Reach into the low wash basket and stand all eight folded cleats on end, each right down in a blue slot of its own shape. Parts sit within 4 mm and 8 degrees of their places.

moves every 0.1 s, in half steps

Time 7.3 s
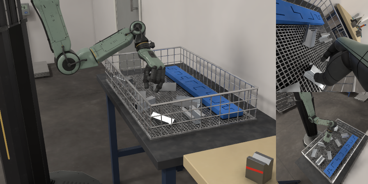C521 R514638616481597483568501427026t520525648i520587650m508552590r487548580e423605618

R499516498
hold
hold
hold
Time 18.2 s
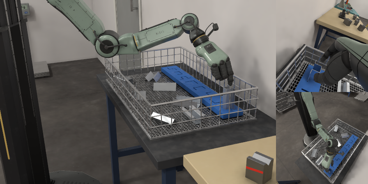C521 R585619584531595509533498406028t520523649i520589650m508552589r487548579e469586610

R441506553502468496500t500491500i500508500
R429512562502462496500
R427514566503458498500t500497500
R425516567505458497500
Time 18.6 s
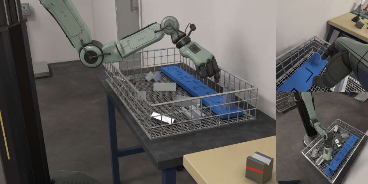C521 R572620595531594517555498416040t520515649i520597650m508552589r487548579e451597611

R425516567505458497500
R425516567505456497500
R425514567506458499500
R426514568506458499500
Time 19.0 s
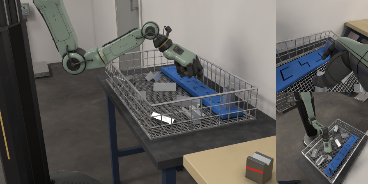C521 R553624613524592530581498441041t520515649i520597650m508552589r487548579e432603612

R426516568506456499500
R426516568507456500500
R426516568507456500500
R428516567504458500500
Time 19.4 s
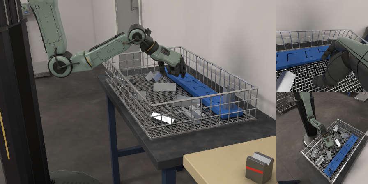C521 R537627629513591540596499470041t520514649i520597650m508552589r487548579e418606612

R429514569505458501500
R427514570507456500500
R429516569507456500500
R427518570506458503500
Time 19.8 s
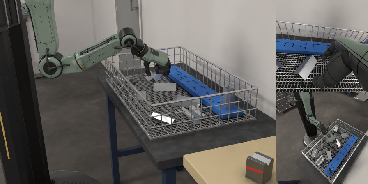C521 R520630645500590544600499503041t520514649i520597650m508552589r487548579e408606612

R427516570506458503500
R429514569506456503500
R427514570506456503500
R428516572505458504500
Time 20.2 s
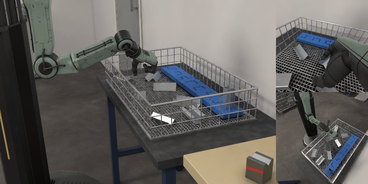C521 R504633661484588545594499535041t520515649i520597650m508552589r487548579e403606612

R430516571505458504500
R435518563505462504500
R445520553505468504500
R466522536505478504500
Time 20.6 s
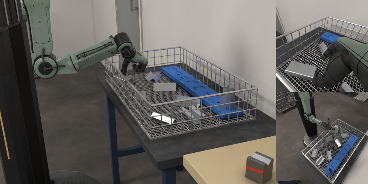C521 R489637675470586540580500560041t520515649i520597650m508552589r487548579e402606611

R482524520504488502500
R492518507
hold
R500500500
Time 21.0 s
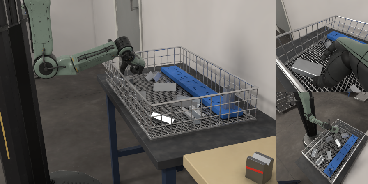C521 R486640677467586540577500564041t520515649i520597650m508552589r487548579e402606611

hold
R500502500
R501510502
R500520504498500501500
R497530506
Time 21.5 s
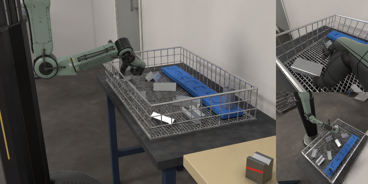C521 R486643678467586540577500564041t520515649i520597650m508552589r487548579e402606611

R497534506
R497530506
R494522506
R495516503
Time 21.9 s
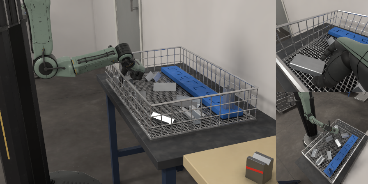C521 R486649679466586539577501564041t520515649i520597650m508552589r487548579e402606611

R497512502
hold
hold
hold
Rt500504500i500497500
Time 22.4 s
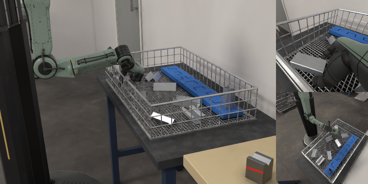C521 R485651679467586539577501564041t520515649i520597650m508552589r487548579e401606610

Rt500506500i500496500
Ri500495500
Rt500504500i499495500
Rt500504500i500494500
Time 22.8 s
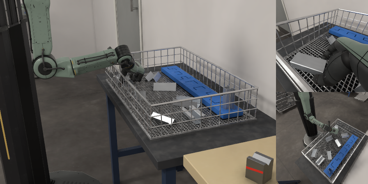C521 R485651679467586539577501564032t519521649i520591650m508552589r487548579e401606610

Rt500504500i500494500
Rt500504500i500493500
Rt500499500i500498500
Rt500503500i500495499m500500499r500500499
Rt500505499i500495498m500500497r500500497
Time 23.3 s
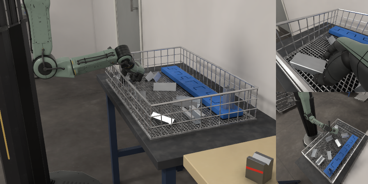C521 R485651679467586539577501564029t519522649i520587651m508552589r487548579e401606610

R500498500t500507499i500494499m500500496r500500496
R500492500i501494499m500500496
R499482503t500505499m500500496r500500497
R497472506m500500497r500501497
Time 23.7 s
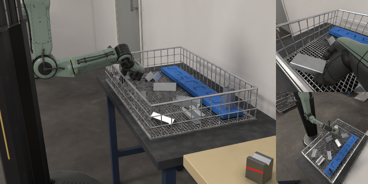C521 R485649680467586539577501564028t519523649i520587650m508553584r487549575e401606610

R493464508m500500498
R488462511
R487460514502502499500
R487460517503502501500
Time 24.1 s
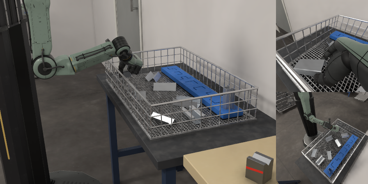C521 R483641682468586540578500563028t519523649i520586650m508553582r487549573e400606610

R485460518
R487460517
R489460513
R491460512503500501500
